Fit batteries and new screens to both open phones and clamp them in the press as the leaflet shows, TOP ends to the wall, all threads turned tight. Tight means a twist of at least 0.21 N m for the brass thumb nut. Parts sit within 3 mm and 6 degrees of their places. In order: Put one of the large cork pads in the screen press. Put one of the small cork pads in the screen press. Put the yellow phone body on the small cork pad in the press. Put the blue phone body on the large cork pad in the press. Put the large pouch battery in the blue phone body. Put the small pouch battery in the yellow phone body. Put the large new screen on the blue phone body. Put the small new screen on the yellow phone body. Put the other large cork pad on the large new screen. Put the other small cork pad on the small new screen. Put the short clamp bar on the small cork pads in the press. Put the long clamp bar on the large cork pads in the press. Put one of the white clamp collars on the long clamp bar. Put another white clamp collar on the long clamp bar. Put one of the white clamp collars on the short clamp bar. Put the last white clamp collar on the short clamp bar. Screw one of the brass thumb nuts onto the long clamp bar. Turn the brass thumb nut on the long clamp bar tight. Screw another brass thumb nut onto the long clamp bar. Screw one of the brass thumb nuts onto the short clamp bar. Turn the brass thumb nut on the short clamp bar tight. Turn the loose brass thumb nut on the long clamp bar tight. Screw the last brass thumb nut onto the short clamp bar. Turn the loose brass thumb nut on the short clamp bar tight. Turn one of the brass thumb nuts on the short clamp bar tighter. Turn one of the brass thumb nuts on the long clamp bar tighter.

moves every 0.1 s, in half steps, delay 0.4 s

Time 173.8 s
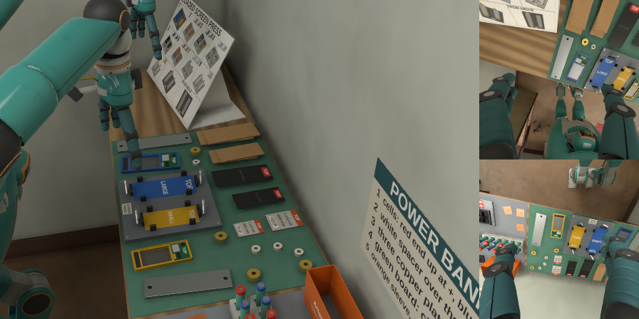C536 R445643457499600500452500588126t500425646i512574647m488574647e418599389 L439644575500600500548500412126t500575645i512426647m488426647e368600591

hold
B502499494
B508496480
B516492462
B522489448
B525487442
B524488443
B520490452
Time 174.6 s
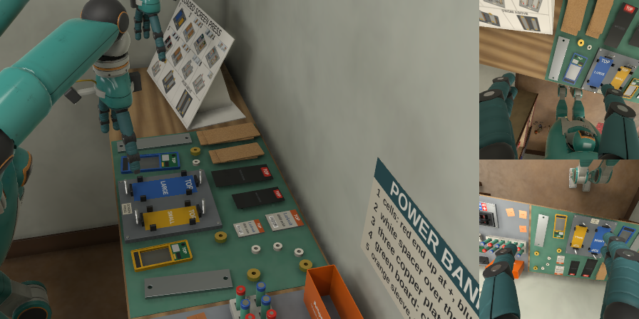C536 R447642451500600500458500591126t500425646i512574647m488574647e416599385 L448643569500600500542500409126t500575645i512426647m488426647e379600589

B514493466
B506497485
hold
hold
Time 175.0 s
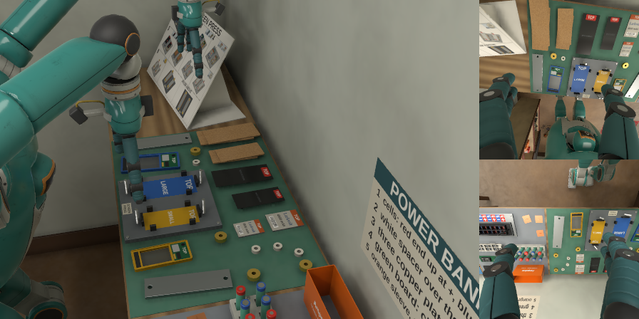C536 R453643432499600500474499596126t500425646i512574647m488574647e410599373 L474644548500600501526501404126t500575645i512426647m488426647e408600580

hold
hold
hold
hold
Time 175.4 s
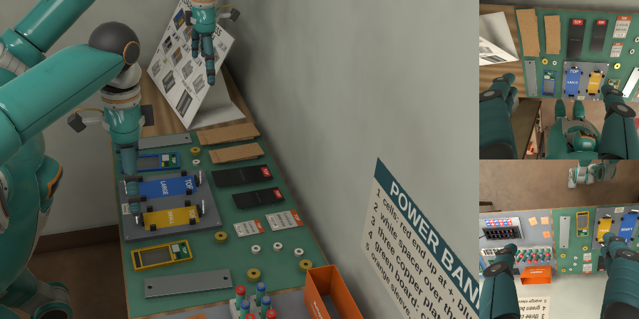C536 R453642429500600500476500597126t500425646i512574647m488574647e409599371 L477643545500600500524500403126t500575645i512426647m488426647e413600579

hold
hold
R503502497500502500500
R505504491502504499500
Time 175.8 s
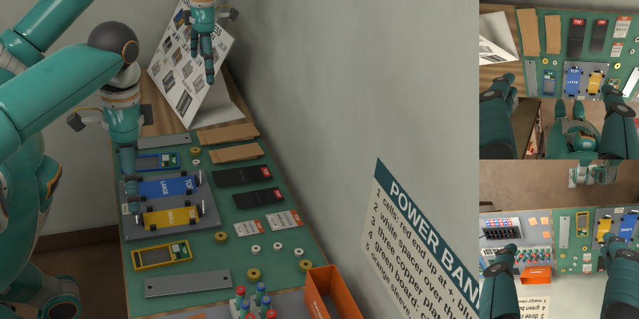C536 R453643429499600500476500597126t500425646i512574647m488574647e409599371 L477644545500600500524500403126t500575645i512426647m488426647e413600579

R507506486504506498500
R510508482506508499500e496516482
R512512479508512498500e494520478
R513516476508514498500e498530472
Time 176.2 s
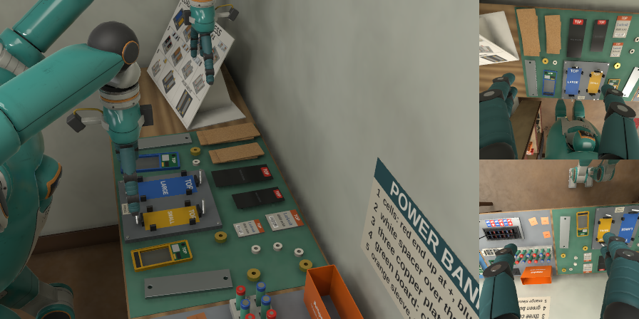C536 R454643428500600501478499598126t500425646i512574647m488574647e409599370 L477644545500600500524500403126t500575645i512426647m488426647e413600579

R515522475509514500500e504536470
R518528476512514501500e506542471
R519534480512514501500e511546471
R520538486511512504500e521552473
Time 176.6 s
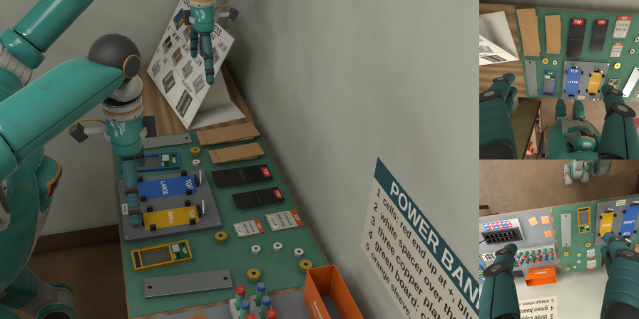C536 R456646424501600506486494599126t500425646i512574647m488574647e409605365 L477644545500600500524500403126t500575645i512426647m488426647e413600579

R521542497511510504500e525552478
R520550506511508506500e532556483
R519550518510506507500e539556489
R518552529507504506500e547552498
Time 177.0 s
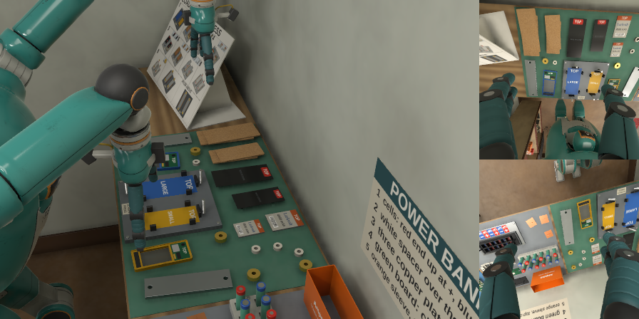C536 R460653420500599515496485599126t500425646i512574647m488574647e412615358 L477643545500600500524500403126t500575645i512426647m488426647e413600579

R516552539505500506500e553550506
R512550554503496505500e562546515
R510548559500494504500e564540524
R504542562499492503500e561528531
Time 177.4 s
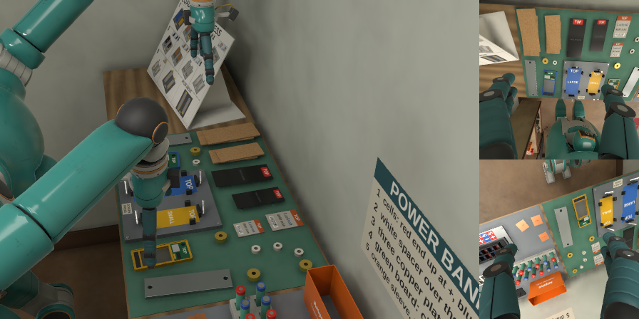C536 R464664424496597522502478597126t500425646i512574647m488574647e420627356 L477643545500600500524500403126t500575645i512426647m488426647e413600579

R499540564496490502500e560518539
R496534563493488499500e558508544
R494530562490488498500e556500549
R491524557489488496500e549492548 Le500500500
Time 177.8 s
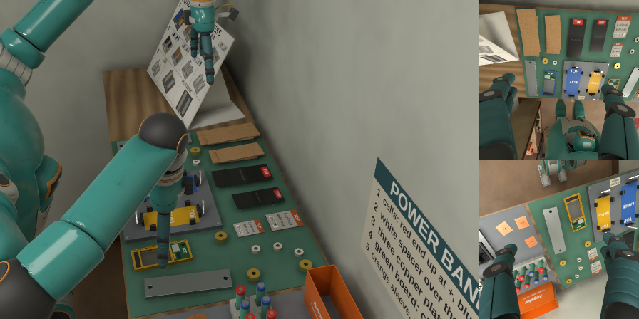C536 R466675437492597522498477597126t500425646i512574647m488574647e434636361 L477644545500600500524500403126t500575645i512426647m488426647e413600579

R488522552489488494500e542488549
R488520545490488493500e536484549
R489516538490490493500e528480542
R490512531490492493500e525484539
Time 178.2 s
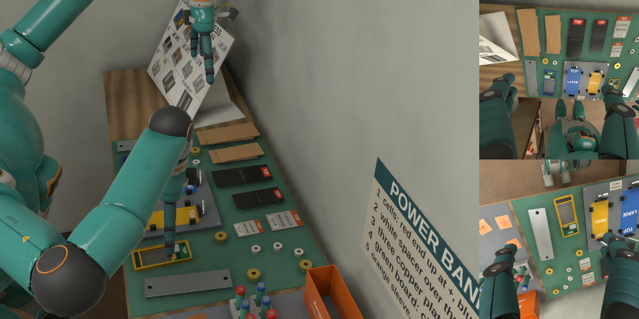C536 R464681451491599514488485598126t500425646i512574647m488574647e447636372 L477644545500600500524500403126t500575645i512426647m488426647e413600579

R494510525490492493500e520484533
R495510518492494493500e513482529
R495506513495496494500e508484523
R495502509497498497500
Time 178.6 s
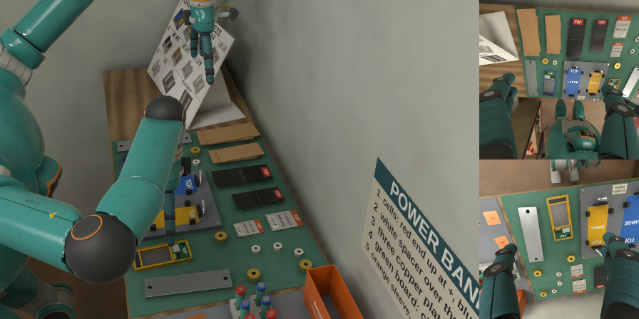C536 R462685459496600505480494598126t500425646i512574647m488574647e454633382 L477643545500600500524500403126t500575645i512426647m488426647e413600579

R499504503497498499500
hold
R500500500
hold
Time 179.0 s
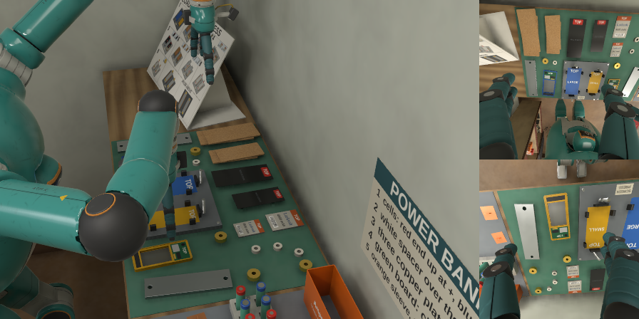C536 R461687462500600500476500597126t500425646i512574647m488574647e456630387 L477644545500600500524500403126t500575645i512426647m488426647e413600579

hold
R500500500500490500500t500506500i500494500m500494500 L502500510t500494500i500506500m500506500
R501500497500480500500t500512500i500488500m500488500 L506500523t500488500i500512500m500512500
R500500496500464500500t500511500i500489500m500489500 L513504542500498500500t500488500i500512500m500512500
R501500493500446500500t500509499i500490499m500490499 L519510560t500490500i500511500m500511500
R501500493500428500500t500507500i500489500m500489500 L523526573500498500500t500493500i500511500m500511500
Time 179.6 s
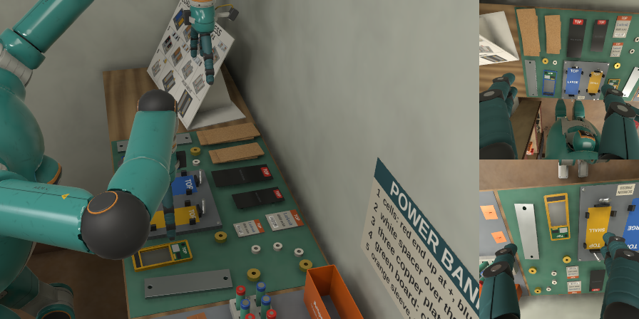C536 R461687462500600500475500597126t500425646i512573647m488573647e456630387 L477643545500600500524500403126t500575645i512426647m488426647e413600579

R502500490500416500500t500506500i500489500m500489500e495504489 L525546579500498500500t500495500i500511500m500511500
R502500490499410498500t500506500i500488500m500488500e496504491 L524566575500498500500t500495500i500511500m500511500
R502500490499410498500t500507500i500489500m500489500e495502489 L519578566t500494500i500511500m500511500
R501500488500410500500t500507500i500489500m500489500 L516588554t500492500i500511500m500511500
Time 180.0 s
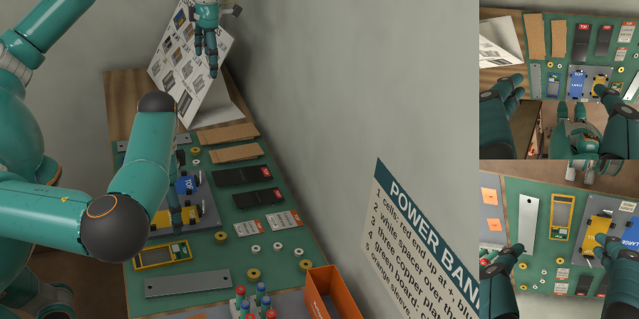C536 R461687461500600500444500583103t500439646i512559647m488559647e456631386 L481645556500600500525500403103t500561646i512441647m488441647e413604583

R501502488498408501500t500508500i500488500m500488500 L515596546500498500500t500492500i500510500m500510500
R502502490499408498500t500509500i500488500m500488500 L510598537t500491500i500505500m500505500
R502504490500408500500t500509500i500495500m500495500 L510600531t500491500i500503500m500503500e502538519
R501506488500410500500t500509500i500495500m500495500 L506600523t500491500e504534514
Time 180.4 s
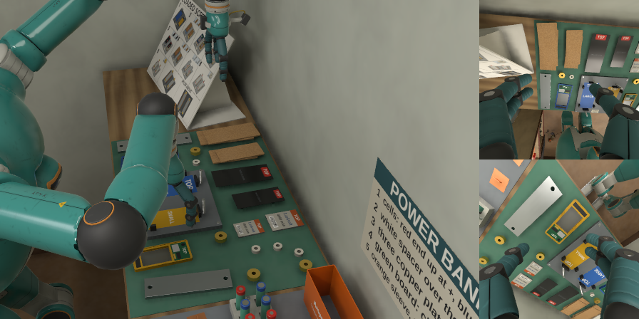C536 R462687459500600500404500529082t500447646i512545647m488545647e455632383 L486660571500600500526500403082t500554646i512455647m488455647e414612589

R501508488500408500500t500509500 L503602516t500496499i500507499m500507499
R502512490499408498500t500503499i500496499m500496499 L502590510i500501500m500501500
R502516490499410498500t500513498i500488498m500488498e497508493 L503574505t500493499i500505499m500505499
R502522490500410500500t500502500i500499500m500499500e496506491 L501554502t500498500i500498500m500498500
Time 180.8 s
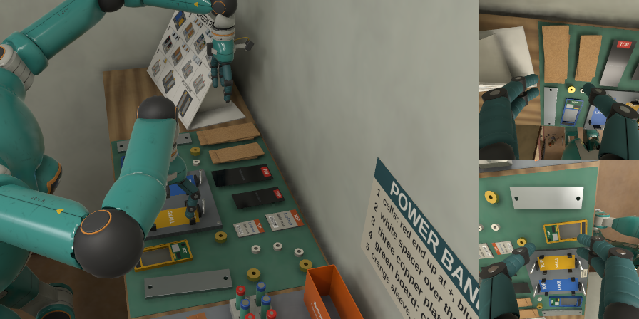C536 R462687457500600500408500460061t500457646i512534647m488534647e454635381 L488682579500600500527500404065t500543646i512461647m488461647e415621593

R501526488498414501500t500511498i500494499m500494499 L500534500
R500530491499426498500t500499501i500505501m500505501 L500516500
R502532495500442500500
R500532496500462500500 Li500499500m500499500
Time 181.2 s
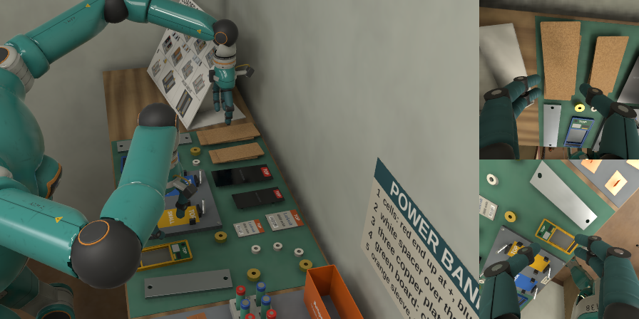C536 R462690454500600500455500411043t500467645i512527646m488527646e453637379 L489701581499600500527500404055t500537645i512465646m488465646e417628594

R501526497500482500500 L500500500
R500514500500494500500
R500506500500498500500
hold
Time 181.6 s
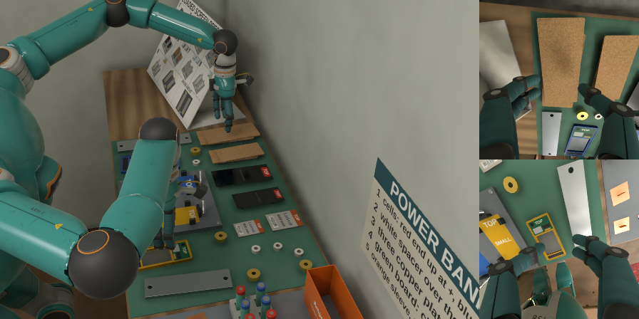C536 R463697453500600500505500400045t500468646i512530647m488530647e453641378 L489704581500600500527500404058t500538645i512463646m488463646e417629595

hold
L507500501500496500500
L517504503500494500500
L521518503500492500500
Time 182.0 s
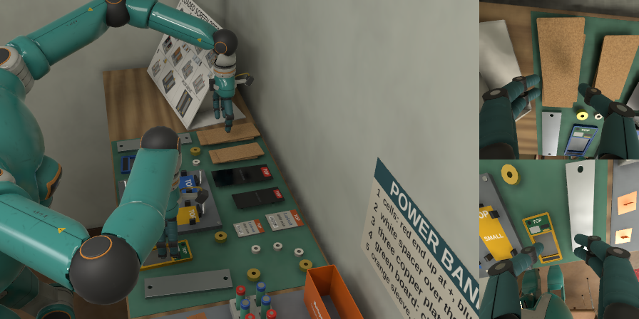C536 R463700452500600500510500401046t500468646i512531647m488531647e453642378 L489704581500600500527500404058t500538645i512463646m488463646e417629595

L520530504500492500500
L512532503
L504526500t500496500i500504500m500504500
L500514500t500495500i500505500m500505500
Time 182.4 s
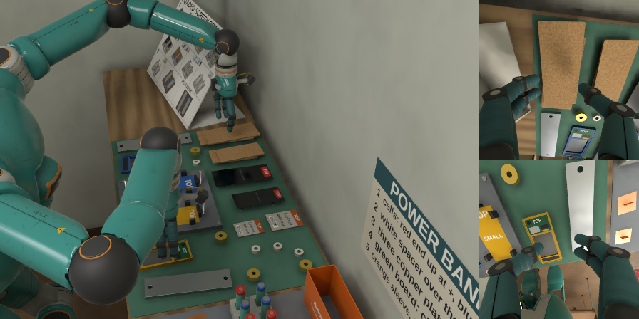C536 R463700452500600500510500401046t500468646i512531647m488531647e453642378 L491705582500600500530500405058t500538645i512463646m488463646e420631593

L500508500t500495500
Lt500495500i500505500m500505500
Lt500499500i500501500m500501500
Lt500496500i500503500m500503500
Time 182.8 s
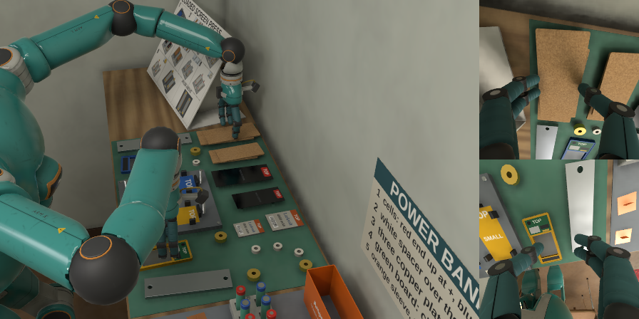C536 R463700452500600500510500400046t500468646i512531647m488531647e453642378 L493711582500600500533500405055t500536645i512464646m488464646e422635592

Lt500494499i500504500m500504500
L500502500
L500498500m500505499
L499488498i500505499
L497474495
L487456482e488464503
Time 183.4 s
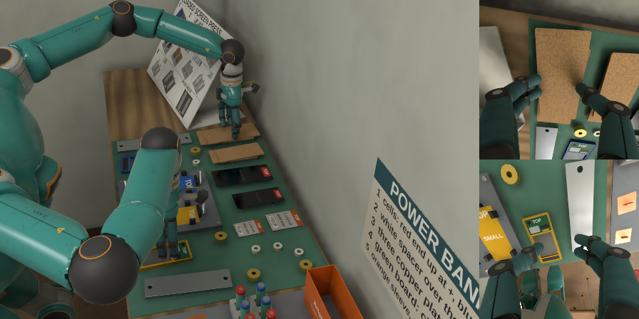C536 R463700452500600500510500400046t500468646i512531647m488531647e453642378 L493711582500600500533500405051t500534646i512465647m488466647e422635591

L475444461
L460448437500502500500
L447462419500504500500
L440478409500504500500
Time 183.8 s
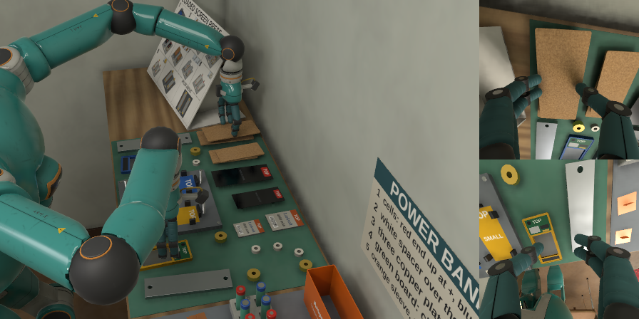C536 R463700452500600500510500400046t500468646i512531647m488531647e453642378 L492706580500600500533500405051t500534646i512466647m488466647e420631592

L437492406
L437498406499504503500
L438500403e501474484
L438500403498504501500e507474477
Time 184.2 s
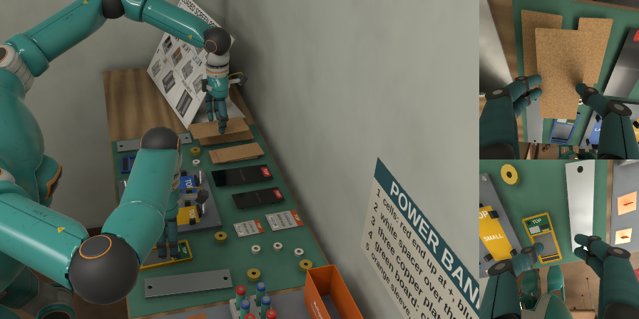C536 R463700452500600500510500400046t500468646i512531647m488531647e453642378 L481697564501600500530500405051t500534646i512466647m488466647e415622594

L438500403498504501500e512478473
L438502403e517480466
L440502409498504501500
L449512422
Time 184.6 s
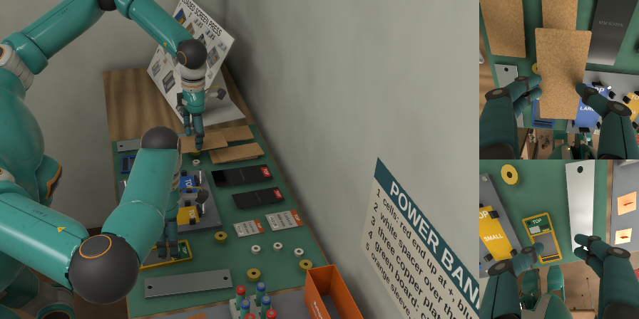C536 R463700452500600500510500400046t500468646i512531647m488531647e453641378 L467697542501600500528500404051t500534646i512466647m488466647e415616590

L462526442501502502500
L480532467
L493530490
L500518500
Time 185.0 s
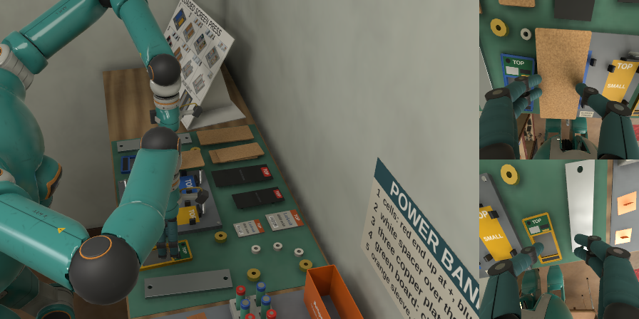C536 R463700452500600500510500400046t500468646i512531647m488531647e453642378 L454698523501600500525500403051t500534646i512466647m488466647e419612583

hold
hold
hold
L503504501496502500500
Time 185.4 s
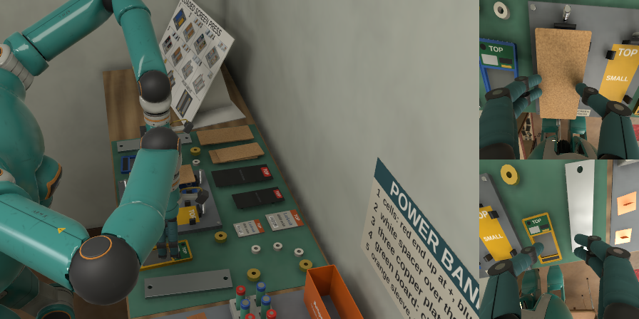C536 R463700452500600500510500400046t500468646i512531647m488531647e453642378 L452704519500600500525500403051t500534646i512466647m488466647e422614579

L504508500491502500500
L504510500
L502510499
L499510498
L500506500
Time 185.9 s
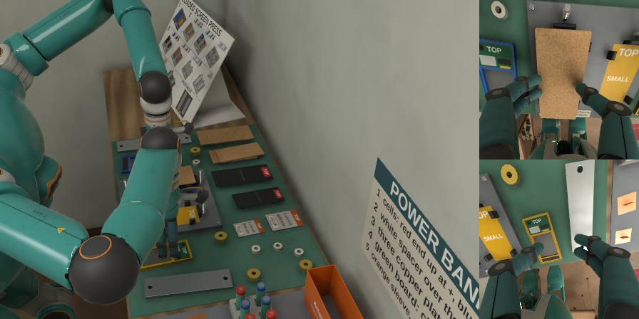C536 R463700452500600500510500400046t500468646i512531647m488531647e453642378 L452705519500600498524498403051t500534646i512466647m488466647e422616581

L502504504
L503502505
L501502502502500499500
L500504500506500499500
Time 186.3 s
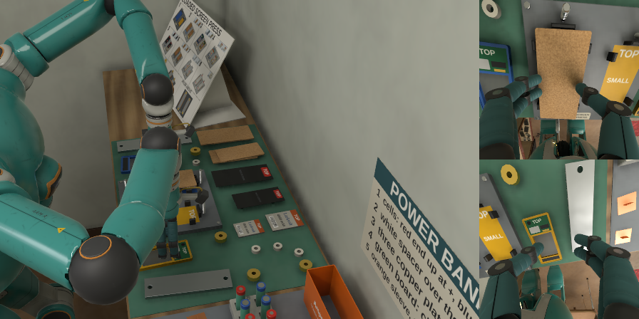C536 R463700452500600500510500400046t500468646i512531647m488531647e453642378 L452707518500600496524497403051t500534646i512466647m488466647e423617581

L499506498506500499500
L499506498504500498500
L500504500502500499500
hold
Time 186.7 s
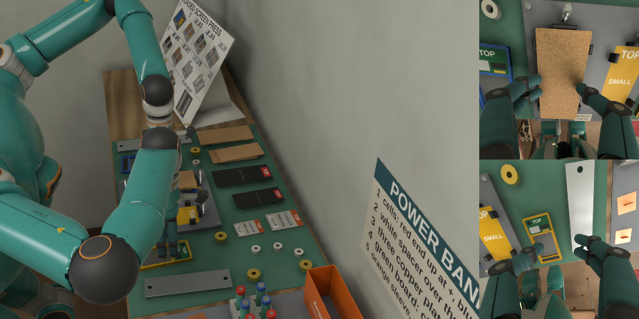C536 R463700452500600500510500400046t500468646i512531647m488531647e453642378 L453707519500600497524497403051t500535646i512466646m488466646e423617580

L500500500
hold
hold
L500494500
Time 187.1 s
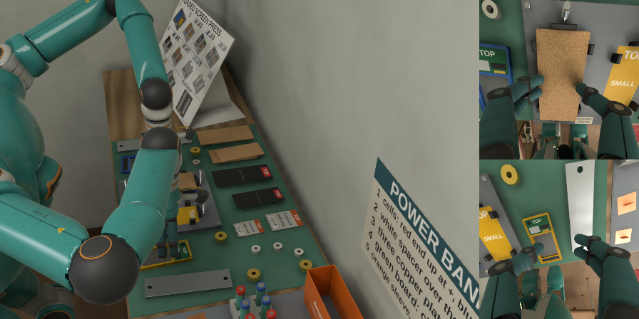C536 R463700452500600500510500400046t500468646i512531647m488531647e453642378 L453708518501600500524500403049t500534646i512470646m488466646e424617579

L500488500
L500488500
L500490500
hold
hold
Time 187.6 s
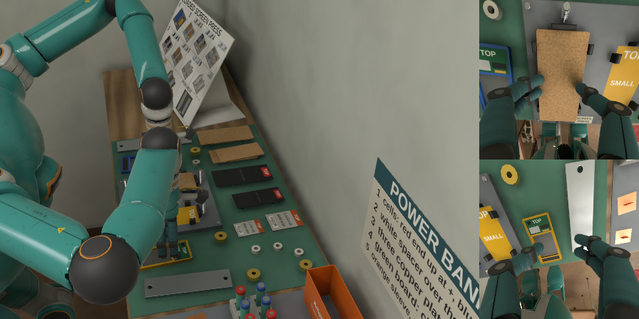C536 R463700452500600500510500400046t500468646i512531647m488531647e453642378 L453707518501600500524500403049t500534646i512470646m488466646e424616579

hold
L493502499504498480500e492476493
L489502496507498464500
L491502495505500473500
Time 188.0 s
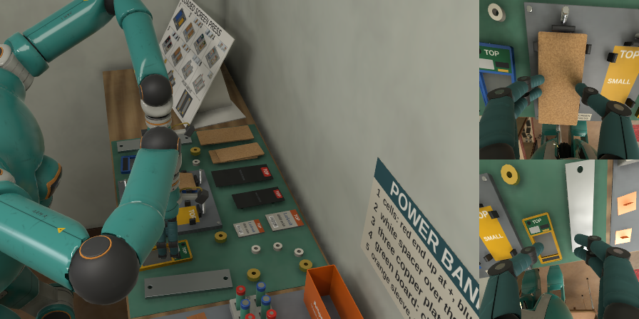C536 R463700452500600500510500400046t500468646i512531647m488531647e453642378 L453706518501600500524500403049t500534646i512470646m488465646e423616579

L497506499
L502504504
L503502505
L501504502503498501500
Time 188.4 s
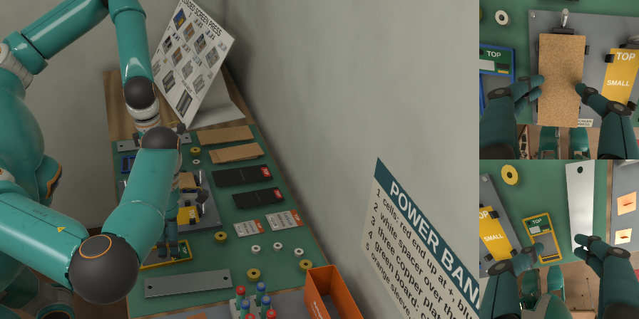C536 R462700452500600500510500400046t500468646i512531647m488531647e453642378 L451706518518598504524499403049t500533646i512470646m488465647e422611577

L500506500506498499500
L499506498
L499504498504500500500
hold
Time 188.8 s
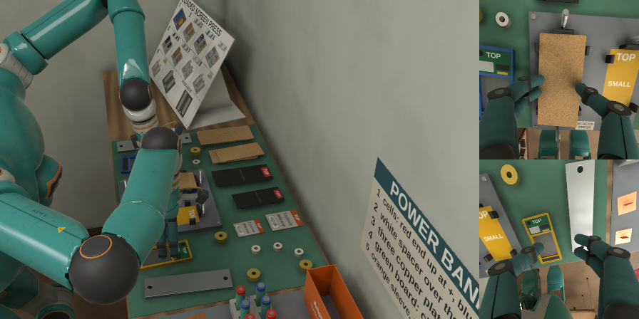C536 R463700452500600500510500400046t500468646i512531647m488531647e453642378 L452707518519598504525500403049t500533646i512470646m488465646e422611577

hold
L500492500
L500484500
hold
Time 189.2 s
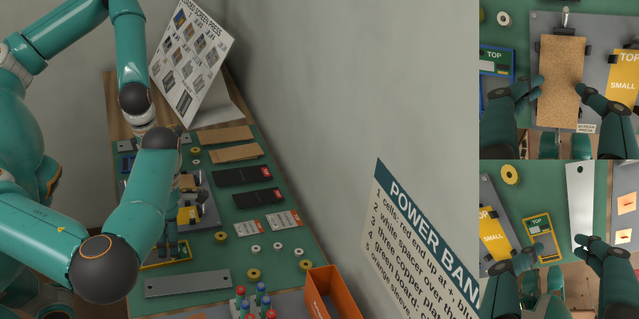C536 R463700452500600500510500400046t500468646i512531647m488531647e453642378 L452708518519598508525503403049t500533646i512470646m488465647e424611574

L500494500
hold
hold
hold
